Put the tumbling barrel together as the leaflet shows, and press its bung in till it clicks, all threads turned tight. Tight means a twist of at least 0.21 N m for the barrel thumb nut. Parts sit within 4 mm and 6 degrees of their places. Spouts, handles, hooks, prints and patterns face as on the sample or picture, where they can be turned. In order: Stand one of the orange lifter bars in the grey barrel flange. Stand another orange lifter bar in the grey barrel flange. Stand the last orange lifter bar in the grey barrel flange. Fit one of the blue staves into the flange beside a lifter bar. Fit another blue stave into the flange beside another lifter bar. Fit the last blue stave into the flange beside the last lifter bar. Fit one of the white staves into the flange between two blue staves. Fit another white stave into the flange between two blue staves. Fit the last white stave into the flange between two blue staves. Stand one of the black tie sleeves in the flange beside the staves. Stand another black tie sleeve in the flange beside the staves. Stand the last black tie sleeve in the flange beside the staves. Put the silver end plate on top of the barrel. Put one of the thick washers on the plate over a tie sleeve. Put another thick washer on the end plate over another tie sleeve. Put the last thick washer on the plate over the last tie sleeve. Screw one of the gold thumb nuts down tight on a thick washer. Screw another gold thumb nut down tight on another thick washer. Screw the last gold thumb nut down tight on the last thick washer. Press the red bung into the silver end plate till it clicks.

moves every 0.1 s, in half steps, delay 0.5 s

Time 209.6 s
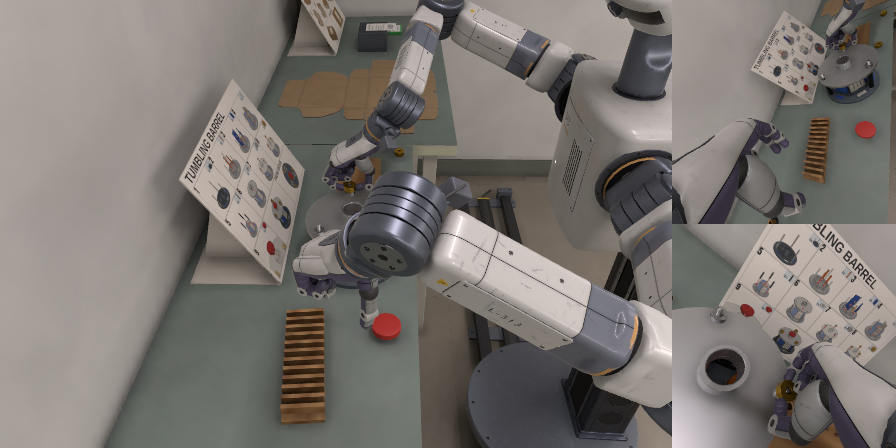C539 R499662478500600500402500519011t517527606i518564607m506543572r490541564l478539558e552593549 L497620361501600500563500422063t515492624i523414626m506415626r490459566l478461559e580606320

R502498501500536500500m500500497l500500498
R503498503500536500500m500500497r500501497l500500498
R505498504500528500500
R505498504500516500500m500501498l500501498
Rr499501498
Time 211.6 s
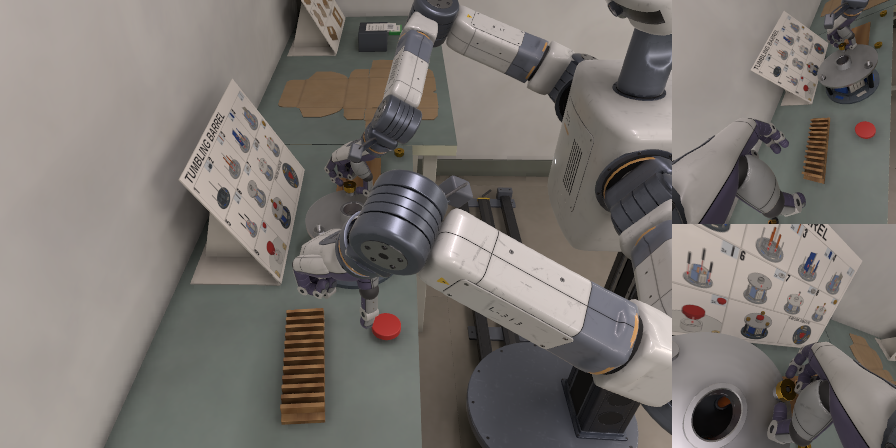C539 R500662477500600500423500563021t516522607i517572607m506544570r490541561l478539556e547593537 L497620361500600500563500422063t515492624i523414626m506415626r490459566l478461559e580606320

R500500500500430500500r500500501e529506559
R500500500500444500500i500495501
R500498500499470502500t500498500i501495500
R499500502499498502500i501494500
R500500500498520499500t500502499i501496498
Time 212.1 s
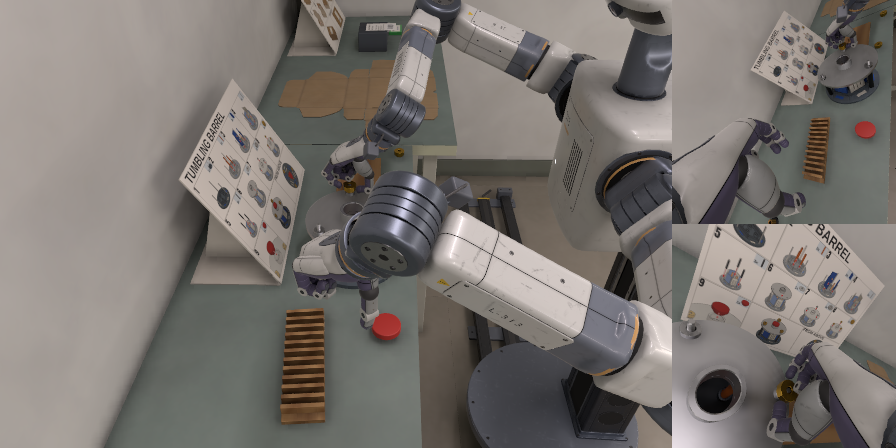C539 R499662477500600501405500532018t517524607i517570607m506543574r490540566l479539559e551593546 L497620361500600500563500422063t515492624i523414626m506415626r490459566l478461559e580606320

R501500498498532499500t501510496i502491494m500500497r500500497l500501498
R501500498500536500500t501513495i502488493l501500497
R501500498502538501500t501512495i502487493m500500497r500500497
R501498498500538500500t502511496i502488495m500500497r500500497l501500497
R500498500500536500500t503513495i502486494m500500497r500500497
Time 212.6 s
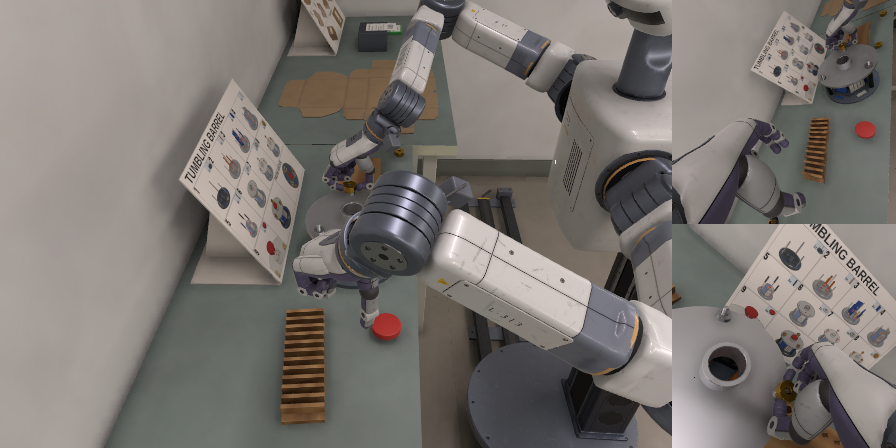C539 R499662478500600500401500512014t517525607i518564609m506543574r490540566l479539560e553594551 L497620361501600500563500422063t515492624i523414626m506415626r490459566l478461559e580606320

R502498501500536500500t504515494i502484492m500500497l500500498
R502498501500536500500t505517492i503482490m500500497r500500497l500500498
R503498503500538500500t503518491i504481489m500500497l500500498
R505498504500530500500t503519491m500500497r500501497l500501498
Rm500500497l500501498
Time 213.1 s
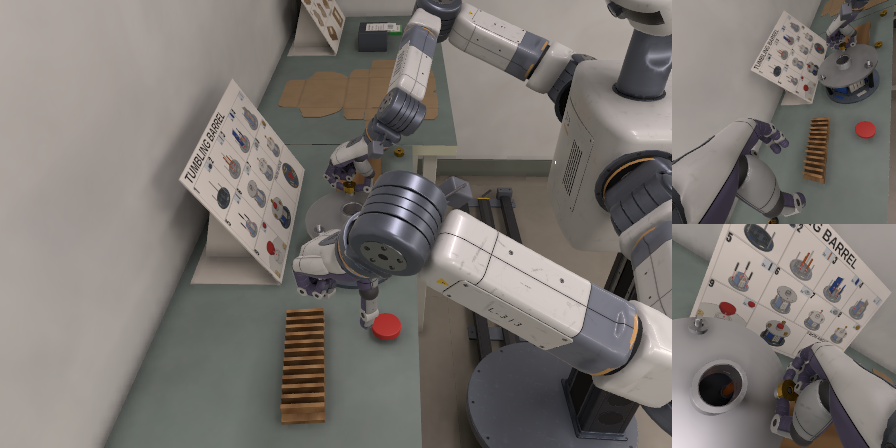C539 R499662477500600500409500542011t515528606i519564608m506544569r490540562l479539555e550593543 L497620361500600500563500422063t515492624i523414626m506415626r490459566l478461559e580606320

R506498505501506498500m500501498r500501498
hold
hold
Rt500512495i502486493r500501499l500501500
Rt500504498i501495498r500501500
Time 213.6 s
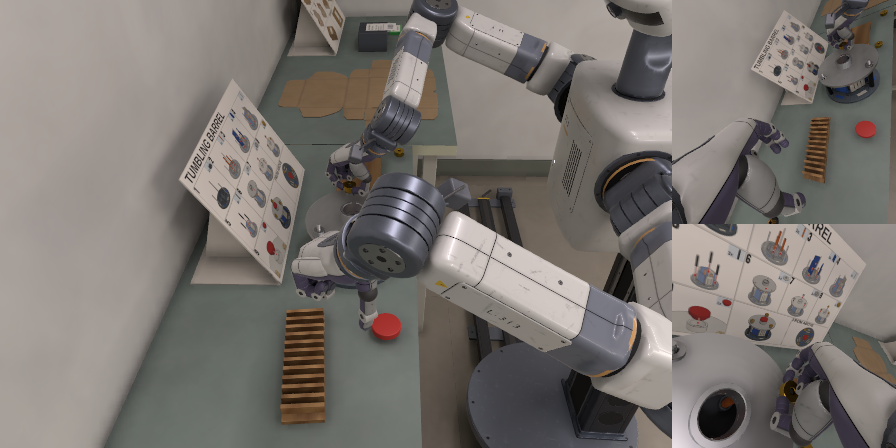C539 R499662477500600500422500563008t517530606i519562607m506544565r490541558l479540552e547593537 L496620360501600500563500422063t515492624i523414626m506415626r490459566l478461559e580606320

Rt499498500i500501500r500500501l500500501
Rt499496500i500503500r500499501l500499500
Rt498494500i499504499r500499500
Rt497491501i498507499m500499505r500500502l500500502
Rt496491501i498507499m500500506r500499502l500499502
Rt498497500i498506500m500500506r500499506l501499505
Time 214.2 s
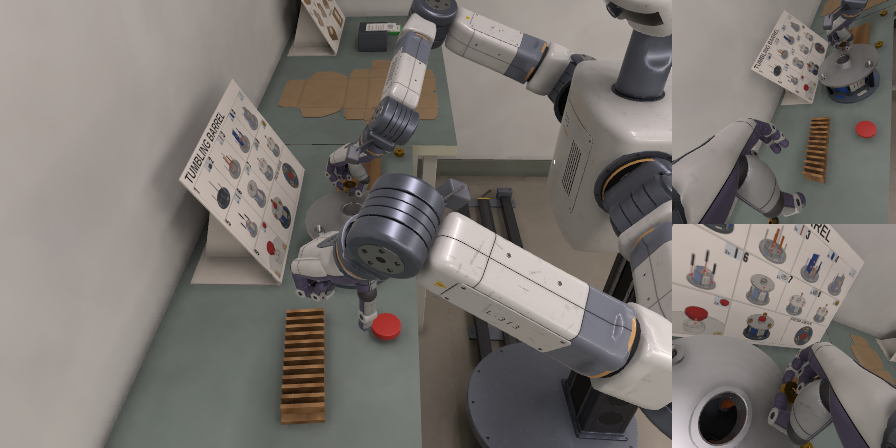C539 R499662477501600500423500563007t520532606i519562608m506545563r491542557l478541552e547593536 L496620360501600500563500422063t515492624i523414626m506415626r490459566l478461559e580606320

R500500500500496500500i499501500m500500506
R497500500500484500500t500503500i500499501m500499505
R497500500500468500500r499500502l500500502
R499500502500450500500t500501500r499500502l500500502
R500500500500438500500t501504500i501495500r500500502l500500502e524498552
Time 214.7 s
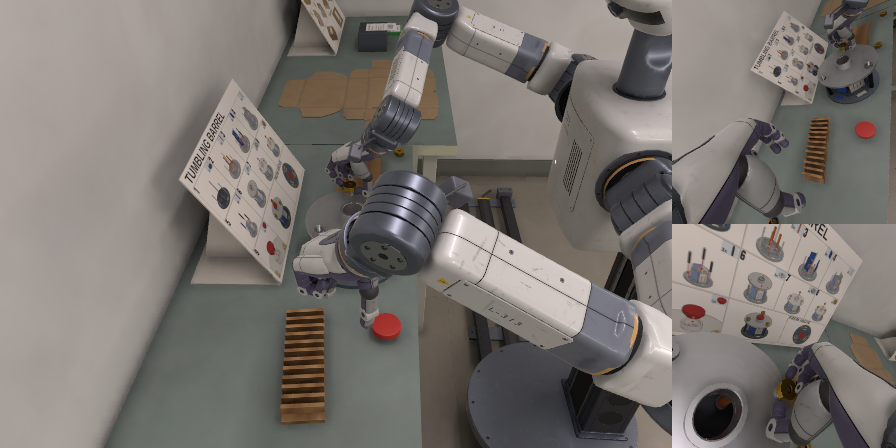C539 R500662477500600500423500564022t517521607i517571607m506544568r491540559l478540554e547593537 L497619361500600500563500422063t515492624i523414626m506415626r490459566l478461559e580606320

R499500502499432502500l500500502
R499500502499436502500i501495500
R499500502500458500500t499498500i500495500
Ri500495500
R498500499498510499500t499499499i500499499
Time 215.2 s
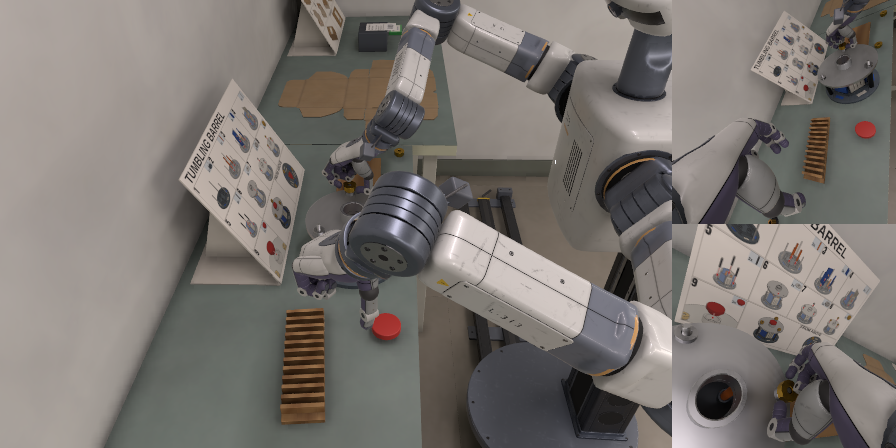C539 R499662477501600501410500543019t517523607i517571608m506543574r490540565l479539558e549593541 L497620361500600500563500422063t515492624i523414626m506415626r490459566l478461559e580606320

R501500498498526499500t500507498i501494497m500500499r500501499l500500498
R503500500500536500500t501511496i502492495m500500497r500500497l501500497
R503500500502536501500t501510497
R500500500502536501500t502511496i502489495m500500497r500500497l501501497
R500498500500536500500t503512496i502487494m500500497r500500497
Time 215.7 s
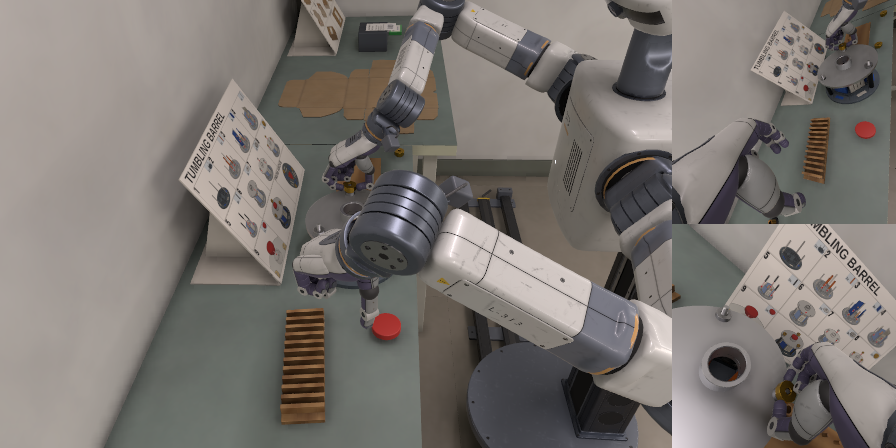C539 R499662478500600501400500508015t517524607i518564608m506543574r490540566l479539560e553594551 L497620361500600500563500422063t515492624i523414626m506415626r490459566l478461559e580606320

R502500501500538500500t504514494i502484492m500500497l500500498
R502500501500538500500t504516493i502483491m500500497r500500497l500500498
R503500503500536500500t503518491i502481489m500500497l500500498
R506498505500534500500t503519491i504480488m500500497r499500497l500501498
R507498504500524500500m500500497r499501498l500501498
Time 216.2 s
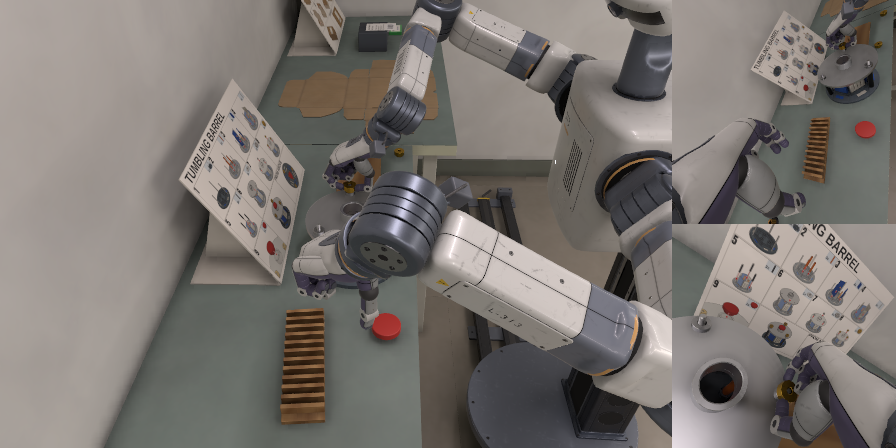C539 R499662477500600501408500538012t515527606i519564608m506543570r491540562l479540556e550593544 L497620361500600500563500422063t515492624i523414626m506415626r490459566l478461559e580606320

Rl500501498
Rt504519490m500501498r500501499
hold
R509498505498500499500t501517491m500501499r500501499l500501499
Rt500509496i501489495
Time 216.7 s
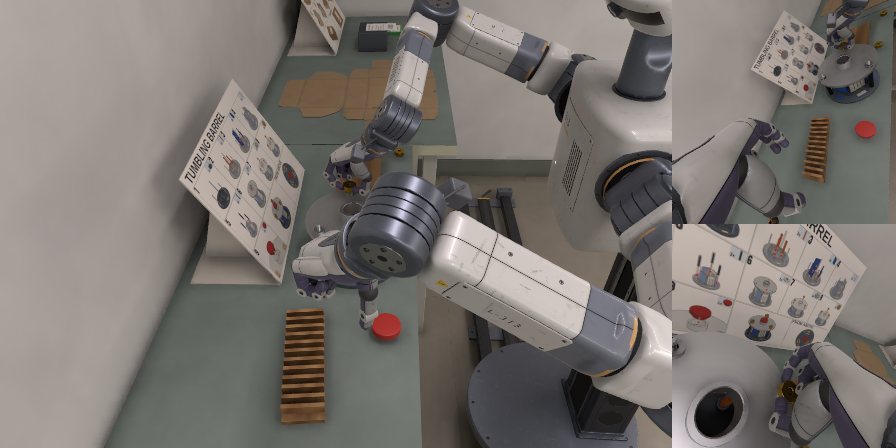C539 R499662477499600501422499562010t516529606i520563608m506543565r490540558l479540553e547593537 L496620360501600500563500422063t515492624i523414626m506415626r490459566l478461559e580606320

Rt499500500i500499500m500499501r500500501l500500501
Rt499497501i500502500r500499501l500499501
Rt499495500i500504500
Rt498493499i499507499m500500503r500500502l500500501
Rt497493499i498506499m500500506r500500502l500500503
Rt498497500i498505499m500500506r500501505l501499503
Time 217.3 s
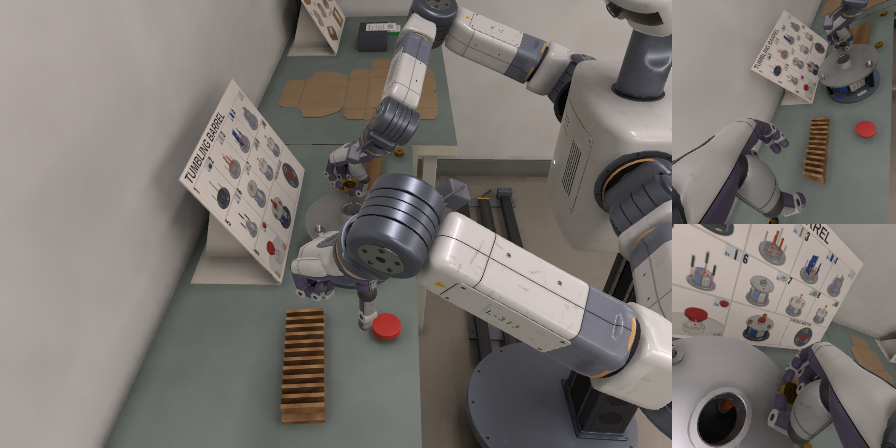C539 R498662477500600501422499563008t520530606i519563608m506544563r490541557l478542551e547593536 L496620360501600500563500422063t515492624i523414626m506415626r490459566l478461559e580606320

Ri499501500m500500506r500500504
R500500500500492500500m500500504l500500502
R500500500500476500500t500501500m500500503r500500502l501498503
R499500502500458500500r500500502
R499500502500444500500r500500502l501499503
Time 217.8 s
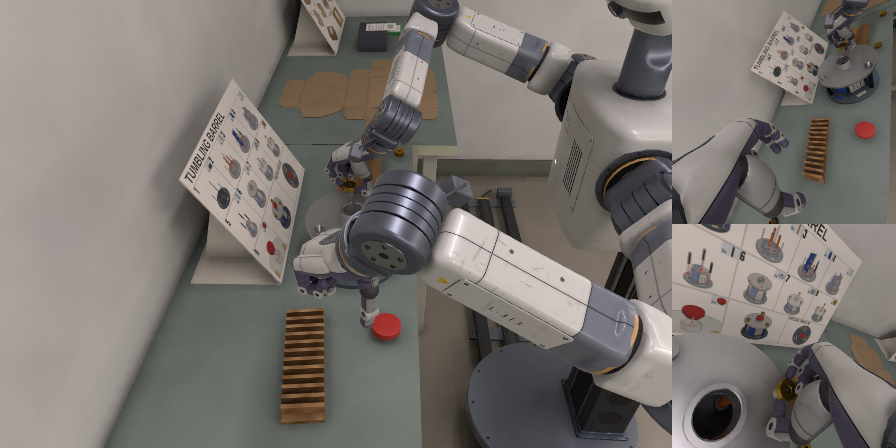C539 R499662478500600500423500563020t517522606i517571607m506543569r490541560l478541554e547593537 L497620361500600500563500422063t515492624i523414626m506415626r490459566l478461559e580606320

R499500502500436500500t500504500i500495500m500500501r500499502e526502553
R500500500498434499500
R500500500500446500500t501504500
R500500500500472500500t500498500i501495500
R499500502500498500500
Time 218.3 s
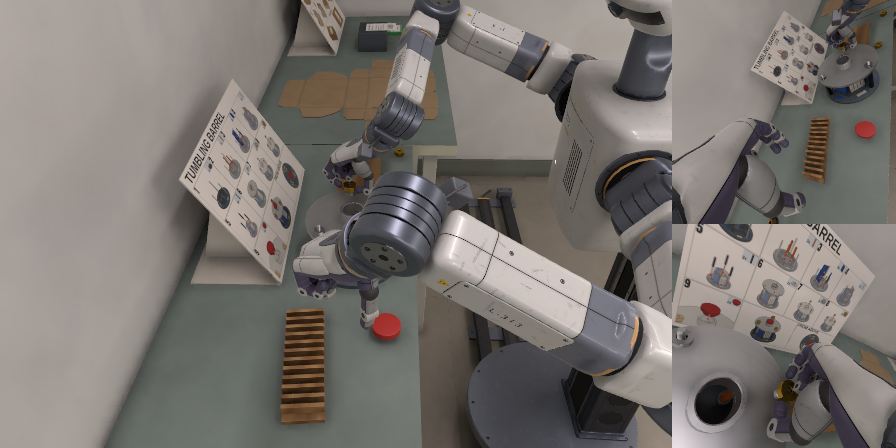C539 R499662477500600501409500543019t517523606i517571607m506543573r490541564l479538558e549593543 L497620361500600500563500422063t515492624i523414626m506415626r490459566l478461559e580606320

R500500500498520499500t499498500i500500501
R501500498499530502500t500506498i501495497m500501499r500501499l500500499
R501500498499536502500t500511497i501492496m500500497r500500497l500500497
R500500500500536500500t501512496i502490495l501500497
R500500500500536500500t501508497i501492496m500500497r500500497
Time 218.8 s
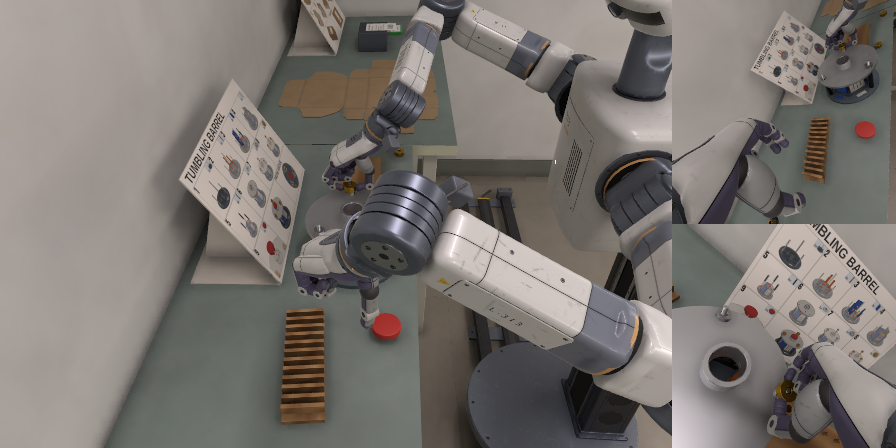C539 R499662478500600501400500509015t517524606i518565608m506543574r490540566l479539559e553594551 L497619361500600500563500422063t515492624i523414626m506415626r490459566l478461559e580606320

R502500501500536500500t503510496i502490495m500500497r500500497l501501497
R502500501500536500500t504512495i502488494m500500497
R500500503501536498500t505514494i502485492m500500497r500500497
R502500501501536498500t505516493i502483491m500500497r500500497l500500498
R503500503500530500500t506518491i502482489m500500497l500500498
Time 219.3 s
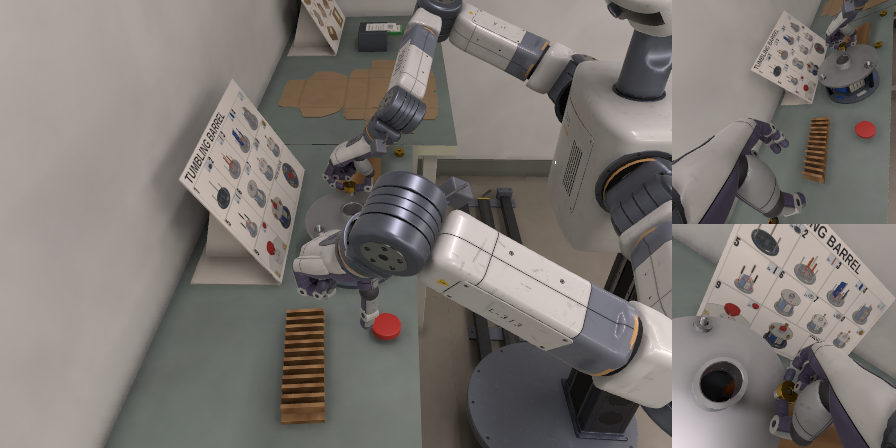C539 R499662477500600500407500536012t515527606i518565607m506543571r490540563l479539556e550593545 L497620361500600500563500422063t515492624i523414626m506415626r490459566l478461559e580606320

R503500503t507519490i501481489m500500497r499501498
Rm500500497l500501499
Rm500501498r500501499l500501499
hold
R502500501500502500500m500501499r500501499l500501499
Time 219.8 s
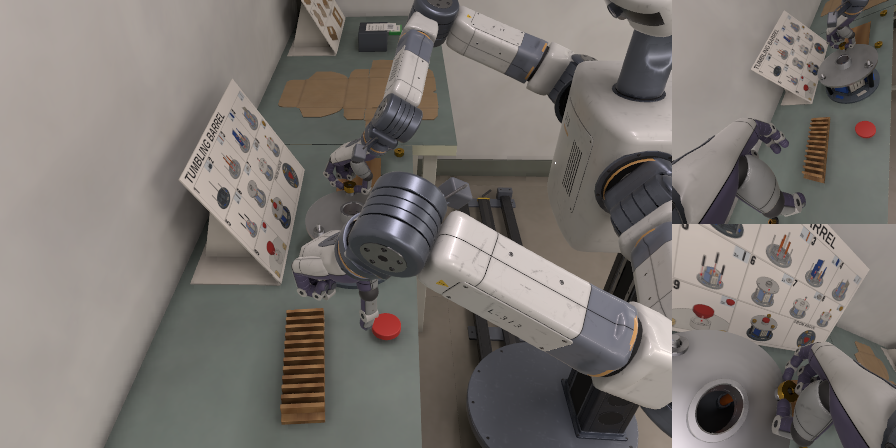C539 R499662477500600501420500560011t513528607i521564608m506543567r491540559l479540553e548593538 L497620360501600500563500422063t515492624i523414626m506415626r490459566l478461559e580606320

R503500503500514500500
R503500503500526500500
R503500503501534498500t505518490r500501499
R503500505500536500500
R505500504500536500500
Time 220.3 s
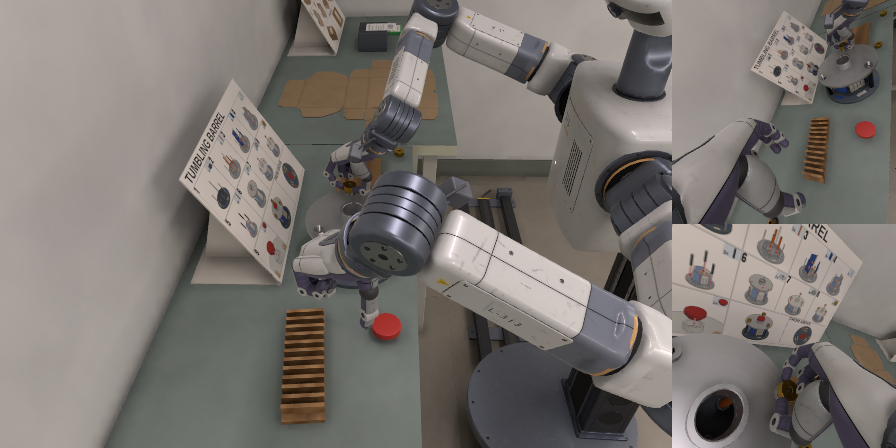C539 R499662477500600500422500563011t516528607i522564608m506544563r490541557l479541552e547593537 L497620361500600500563500422063t515492624i523414626m506415626r490459566l478461559e580606320

R505500507500534500500t508517490i499481488r499501500
R506500505498524499500
hold
Rt499517492i502480488
R516496500500500500500t497511496i504482490
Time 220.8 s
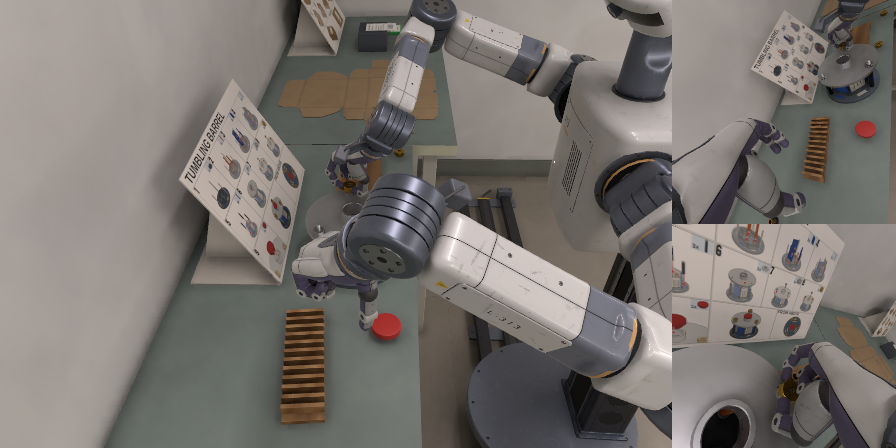C539 R499662477499600500441499580010t514529606i523564608m506545563r490542556l478541551e545594531 L496620360501600500563500422063t515492624i523414626m506415626r490459566l478461559e580606320

Rt496509498
Rt497508497i503484491
R514498496t497509495i504483490
Rt497510494i504481489
Rt497511493i504480488
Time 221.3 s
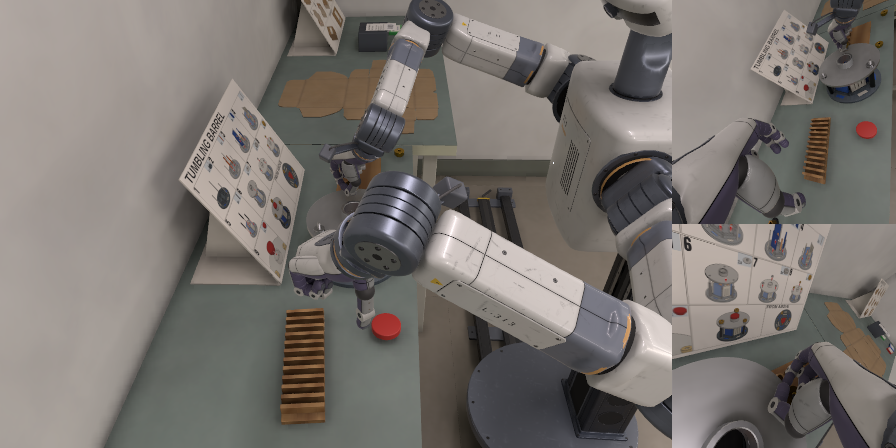C539 R498662478500600500450500587000t524544600i520556605m506545563r490543556l478541551e544595529 L496620361501600500563499422063t515492624i523414626m506415626r490459566l478461559e579606320

Rt498512492
Ri505479487
Rt498513491i504479486
hold
Rt498514490
hold
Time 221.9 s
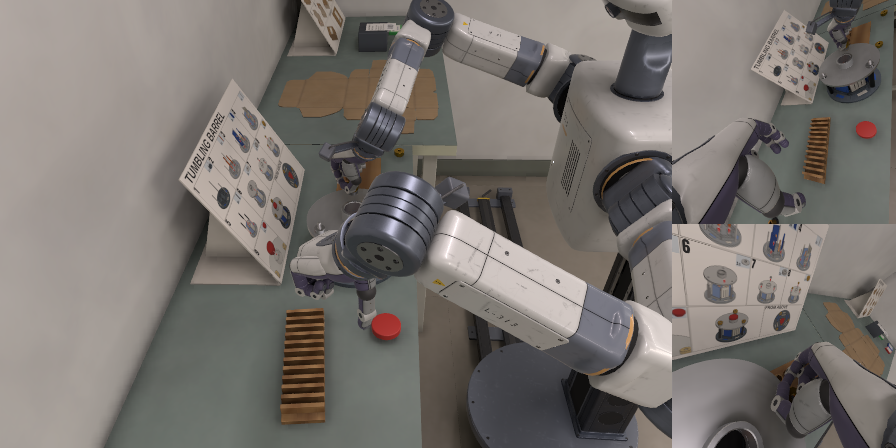C539 R498661478500600500450500587000t523545603i519555607m506545563r490543556l478541551e544594529 L496620361501600500563499422063t515492624i523414626m506415626r490459566l478461559e580606320

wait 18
Rt498511492i504482487m500500501l500500501
Rt496499499i501494495m500499505r500499504l500500503
Rt494484502i498510499m500501507r501497506l501498507
Rt494481503i498516500m500499510r500498505l501498505
Rt493477504i498517500l500499503
Rt493481504i499510501m500499504r500500502l500500502
Rt498492500i500502500r500500502
Rt500500499
R502500501500492500500t501504499r500500502l501500501
R509500502500476500500r500500502e510486519
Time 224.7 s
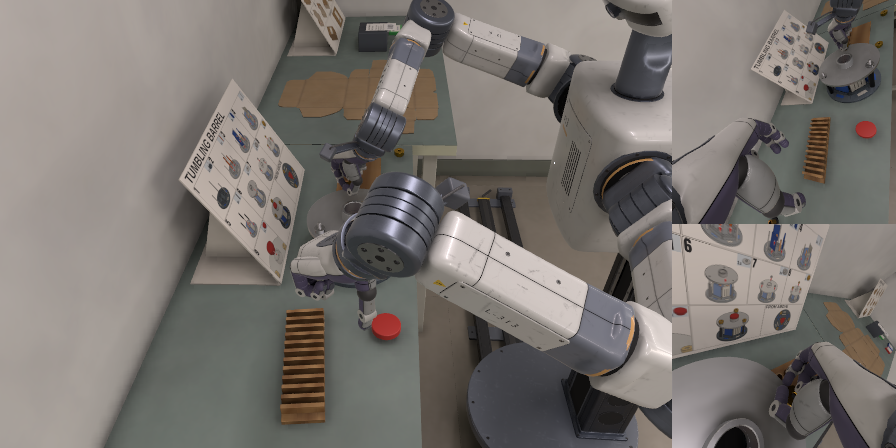C539 R499662477500600500450500587009t520531605i517566607m506544572r490540562l479540557e544594529 L496620360501600500563500422063t515492624i523414626m506415626r490459566l478461559e580606320

R509500505500452500500
R505500504500428500500
R500500503500410500500l500499501
R499500502500404500500
R499500502498404499500
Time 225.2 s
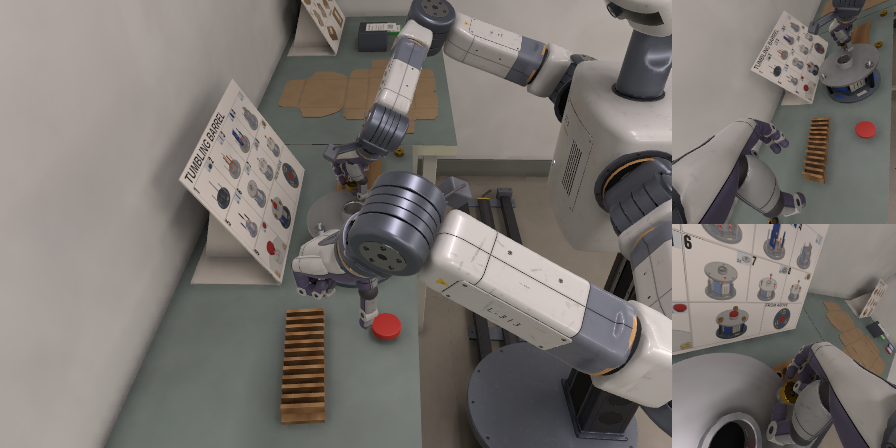C539 R500662478500600500447500585020t516522606i517571607m506543574r490540565l479540559e545593531 L496620361501600500563500422063t515492624i523414626m506415626r490459566l478461559e580606320

R500500500498404499500
R500500500498404499500t501505500i500495500
R498500499499402502500e538524566
R497498500499422502500
R496498502499458502500t500498500i501495500
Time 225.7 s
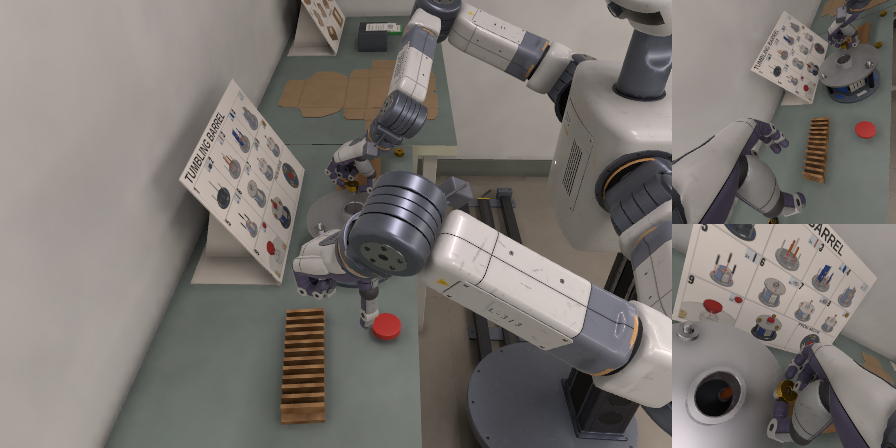C539 R501662478500600501409500541019t516523606i517571607m506543574r490540566l479539560e550592544 L497620361500600500563500422063t515492624i523414626m506415626r490459566l478461559e580606320

R497500500498496499500
R498502499498524499500t499499499i500499500
R500502500500538500500t500509497i501494497m500500499r500500499l500501498
R502500501500542500500t501518494i502487493m500500497r500500497l501500497
R502500501500542500500t503522491i504482489
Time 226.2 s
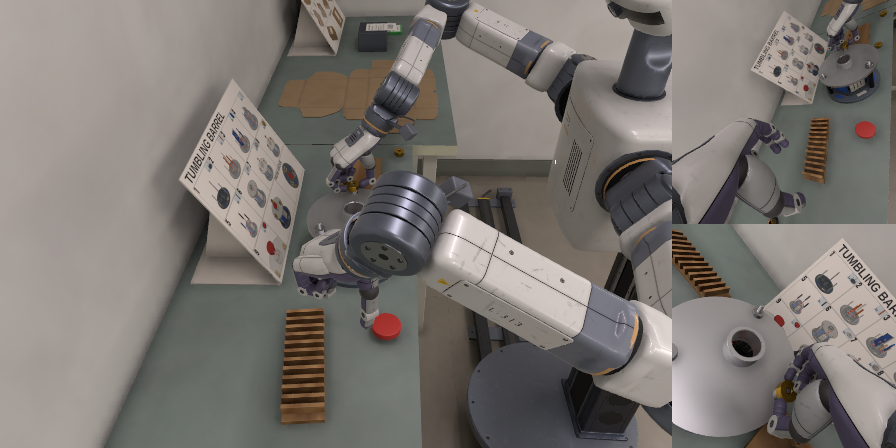C539 R501662478500600501407500464014t518526607i517566608m506543574r490540566l479539560e559597561 L497619361500600500563500422063t515492624i523414626m506415626r490459566l478461559e580606320

R500500500500542500500m500500497r500500497l501501497
R500500503500542500500t506523489i504480488m500500497r500500497l501500497
R500500503500544500500m500500497
R499500504500544500500m500500497r500500497l500500498e483484464
R500500503500544500500
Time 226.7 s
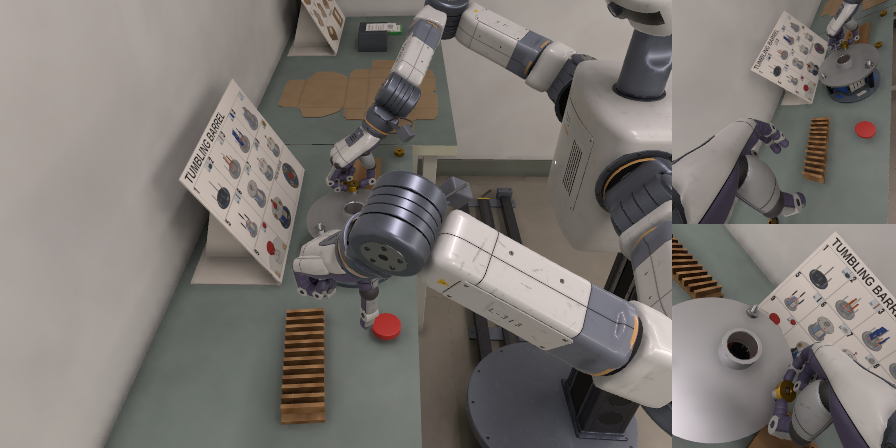C539 R501662478500600500402500479013t516526606i518564608m506543573r490540565l479539558e557597559 L497620361500600500563500422063t515492624i523414626m506415626r490459566l478461559e580606320

R500500503500544500500t511522489m500500497r500501497l500500498
R499502504501544498500
R500502506501544498500m500500497r500501498l500501498
R502500507500544500500
R504500508500546500500
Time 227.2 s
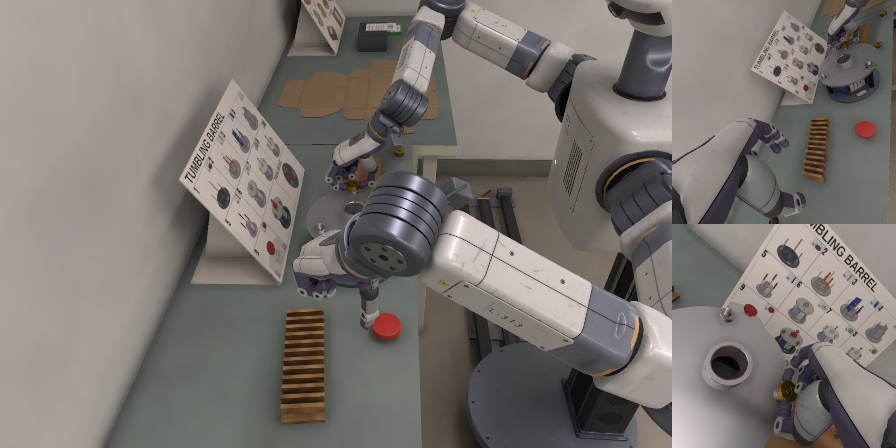C539 R501662478500600500401500516011t510527607i520564608m506543568r490540560l479539554e553593550 L497619361500600500563500422063t515492624i523414626m506415626r490459566l478461559e580606320

R505500510500546497500t507520489m500501499r500501499l500501499
R508498509500536497500t503517491
Rt500514492i502484490r499501499l500501499
R515496507500506500500t496511495i502483490m500501499r499501499
Ri503484491
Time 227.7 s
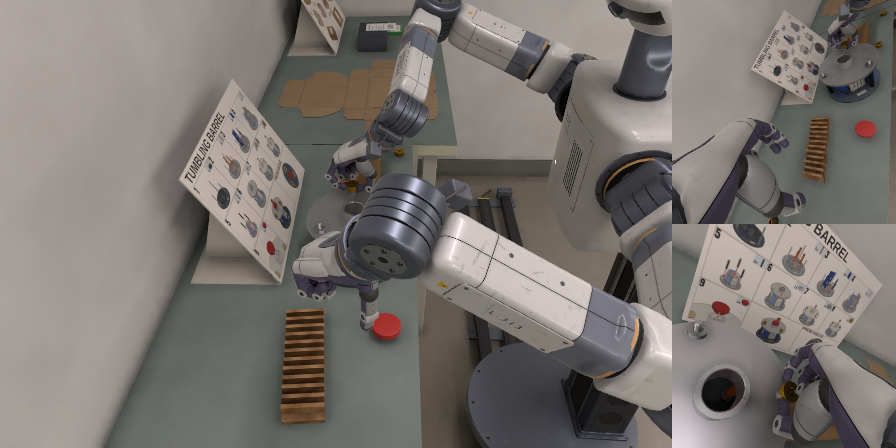C539 R500662477499600500411499546009t516530607i520563608m506543564r490541557l479540552e549592542 L496620360501600500563500422063t515492624i523414626m506415626r490459566l478461559e580606320

Rt496509496
Rt497511493i504483490r500501500
Rt497512492i504482490
Rt497513491i504481489
hold
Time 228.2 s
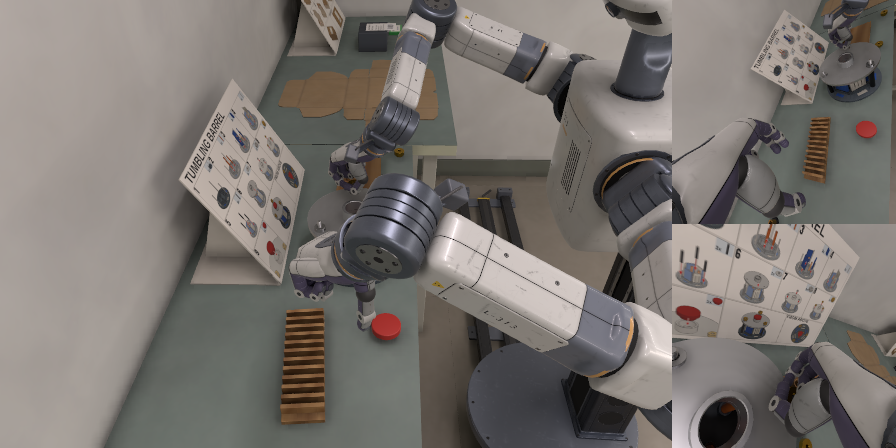C539 R499662478500600501425500566000t524544601i519555604m506545563r490542556l478542551e547593537 L496620361501600500563499422063t515492624i523414626m506415626r490459566l478461559e580606320

Rt497514490i504481488
Rt498514489i504481487
Rt498508495i503488492m500500502r500499502l500499501
Rt496494501i500503498m500499506r500496504l501498505
Rt494483502i498516500r500498508
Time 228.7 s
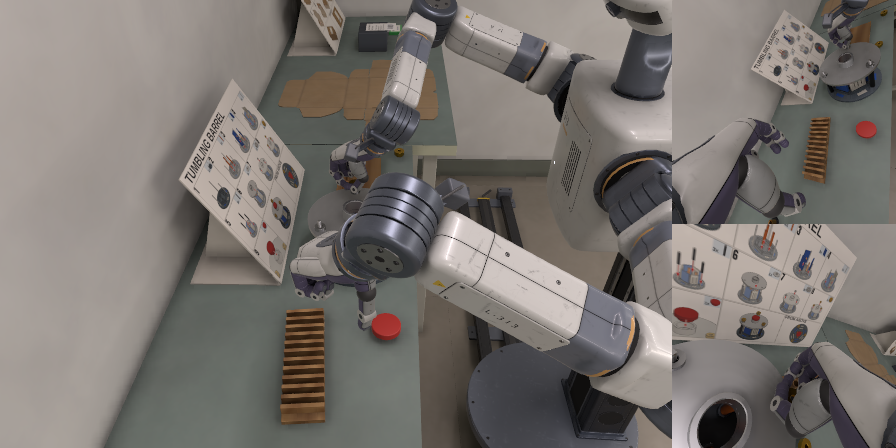C539 R499661478499600501426499567000t524544604i519553607m506545562r490543556l478542551e547592537 L496620360501600500563499422063t515492624i523414626m506415626r490459566l478461559e580606320

Rt494481503i498518501m500499510r500499505l501499507
Rt493481502i498516501r500500503
Rt493484502i499506501r500500502l500500504
Rt496492500r500500502
R498502499498496499500t500499500i500499500r500500502
R504500501500486500500t501504499i500499500r500500502
R510498503500468500500i501495500
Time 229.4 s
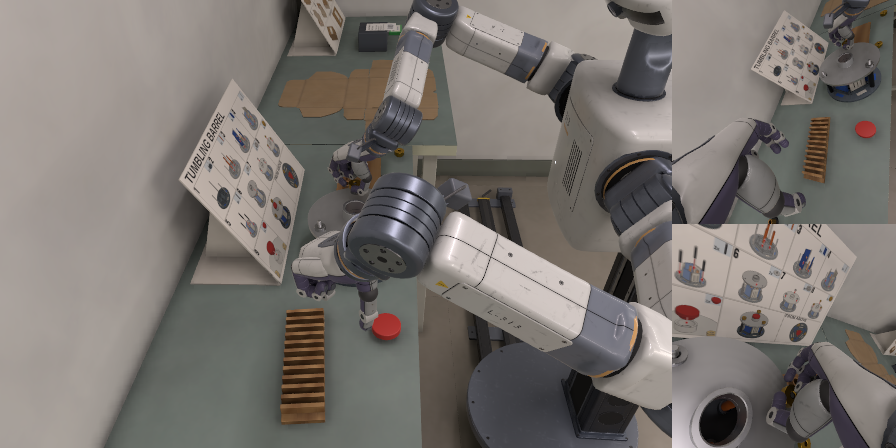C539 R501662478500600501426499567015t519526606i517570607m506543573r490541563l479539558e547592537 L497620361500600500563500422063t515492624i523414626m506415626r490459566l478461559e580606320

R508498506500436500500t501505500
R503500503498408499500i501495500
R500500503500426500500i500495500
Rt500502500i500495500
R500500497500506500500t500500499i500497499
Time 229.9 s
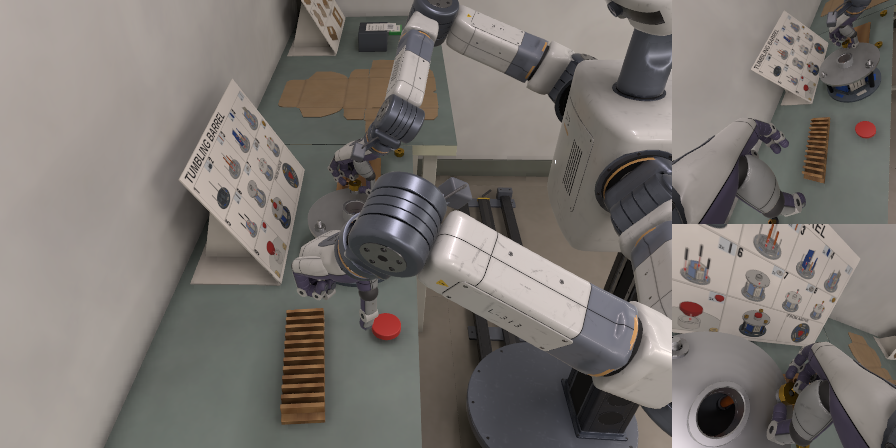C539 R502662479500600501419499559020t516522606i517570608m506544574r490540566l478539560e548592540 L497620360500600500563500422063t515492624i523414626m506415626r490459566l478461559e580606320

R500502497498530499500t500509497i502490495m500500498r500500498l501500498e489492475
R501500498500540500500t501517493i503484490m500500497r500500497
R503500500499544502500t502520492i504481489m500500497l501500497
R503500500500544500500t503520491i504479488m500500497r500500497
R502500501500544500500t505521490m500500497r500500497l501500497
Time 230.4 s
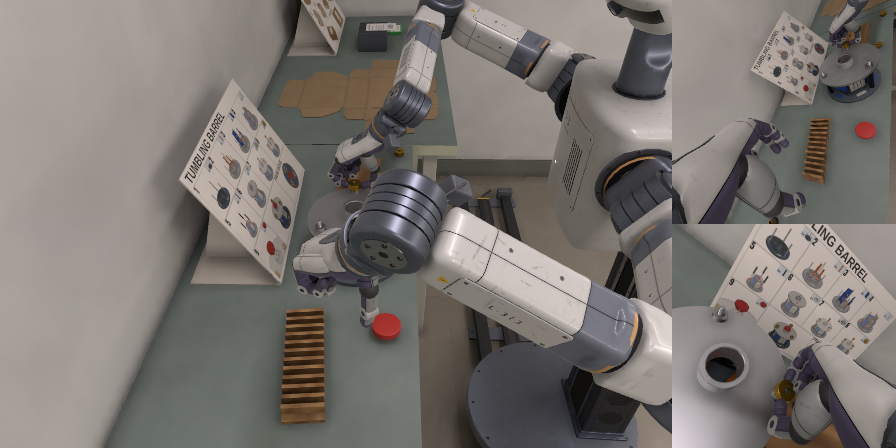C539 R502662479500600501402500520014t517525607i517565608m506544574r490540566l478539560e553594551 L497619361500600500563500422063t515492624i523414626m506415626r490459566l478461559e580606320

R503500503500544500500t507521490m500500497
R503500500500544500500m500500497r500500497l500500498
R503502500500530500500m500500497l500500498
R503502503
R505502504500504500500t510521489m500500497r500501497l500501498
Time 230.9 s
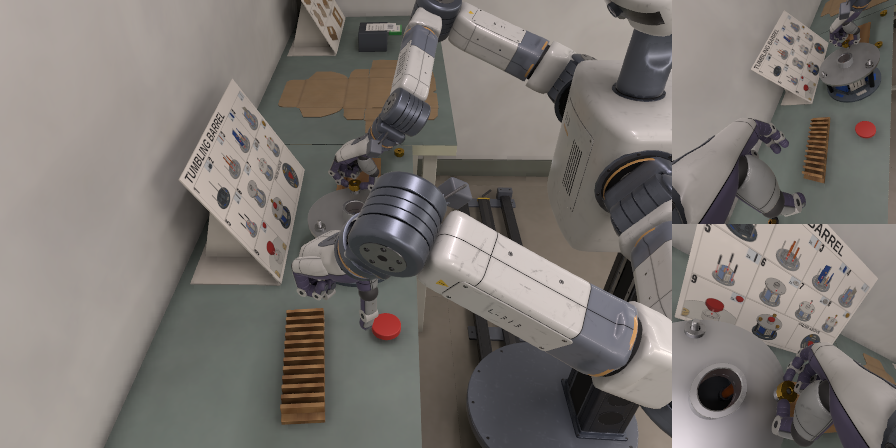C539 R502662479500600500415500552012t513527607i520564608m507544570r490540562l479540556e549592542 L497620361501600500563500422063t515492624i523414626m506415626r490459566l478461559e580606320

hold
hold
Rt506512495i500487493r499500500
Rt501501500i500498500m500500501r500499501l500499501
Rt500498500i500502500
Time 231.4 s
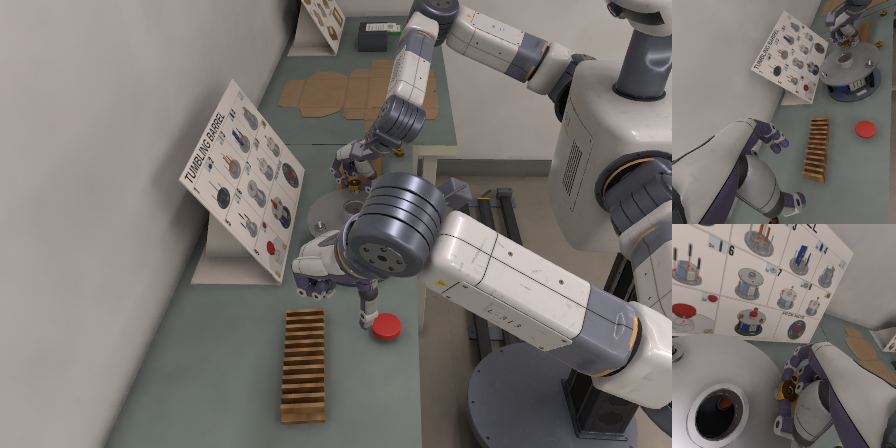C539 R502662478499600500427500568011t511528607i521565608m507544566r490540559l479540553e547592537 L497620361501600500563500422063t515492624i523414626m506415626r490459566l478461559e580606320

Rt499495501i500504500
Rt499495501i500504500
Rt499497500
Rt502500499i499502500m500500503r500500502l501500502
Rt504501499i497501499m500500506r500500503
R498490499t504499499i497502499m500500506r500499504
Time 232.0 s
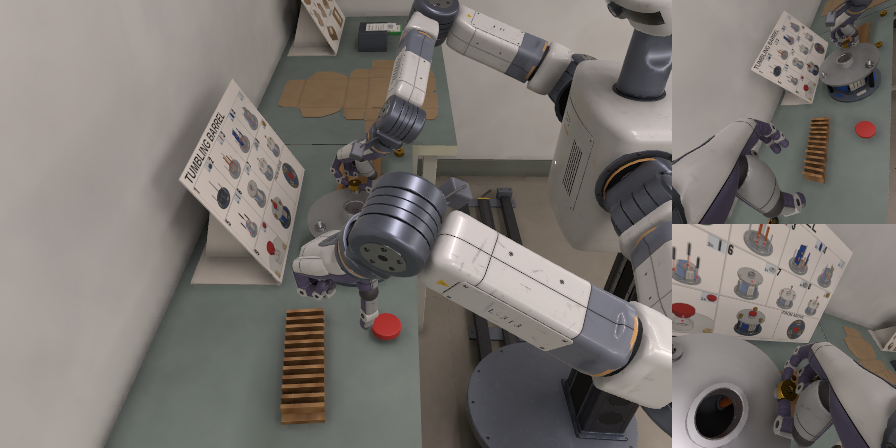C539 R502662479500600500427499568013t512527607i521566609m507544565r490540558l478540553e547592537 L497620361500600500563500422063t515492624i523414626m506415626r490459566l478461559e580606320

R500474500t503498499i497502499m500500505r500500502l500500502
R509468508500506500500t502496500i498504500m500500504r500501504 L500500500
R528482526500514500500r500501504l500500502
R549510544500522500500l500500502
R563538559500528500500
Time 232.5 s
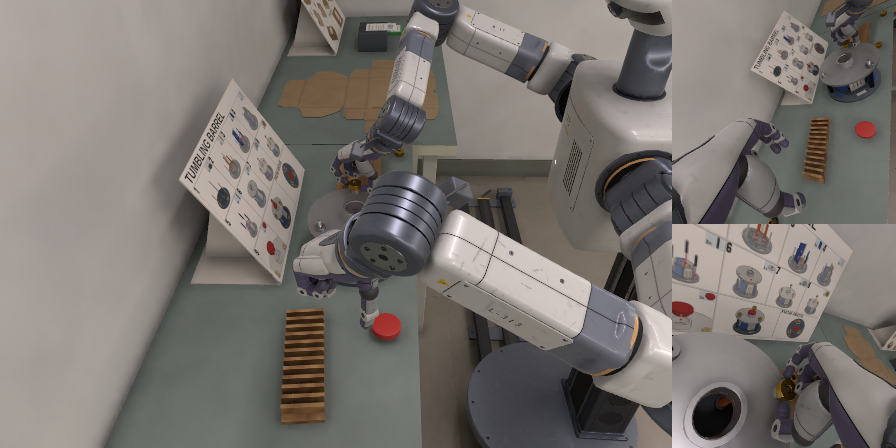C539 R502662479500600500427500569018t513524607i519570608m507544569r490540560l479540555e547593537 L497620361500600500563500422063t515492624i523414626m506415626r490459566l478461559e580606320

R569558564501530498500l500500502e512516539
R569568564501530498500
R564568557500528500500
R555566549500526500500
R543562539498520499500
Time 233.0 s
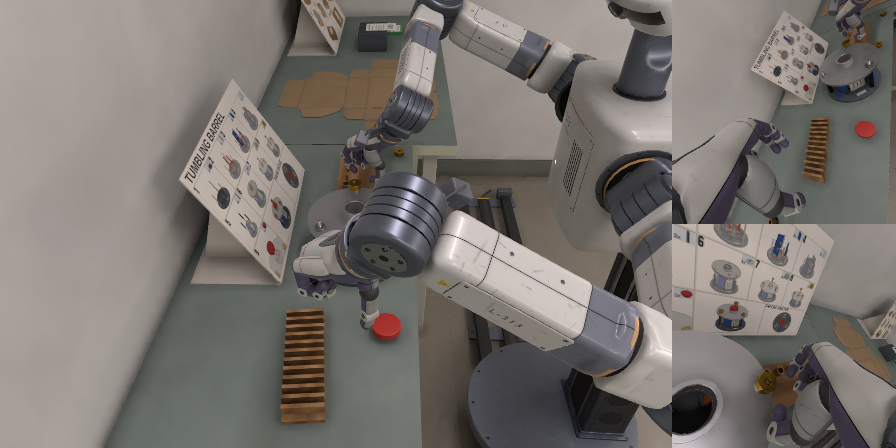C539 R509659485499600500435499576024t516520607i517574608m507544574r490540566l478539558e550590541 L497620360500600500563500422063t515492624i523414626m506415626r490459566l478461559e580606320

R528550526501512498500
R515534513501506498500
R507518504
hold
hold
